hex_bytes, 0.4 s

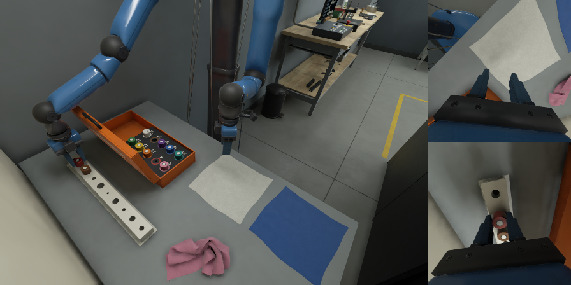R -519 637 548, 4 100 -3, 63 0 77, 31. L 66 550 558, 0 100 0, 5 0 -100, 45. Base. Camera 701, 3 69 73, 100 -4 0

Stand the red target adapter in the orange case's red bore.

7F27D953B80580E80CFFF80080080080080080085F800800800
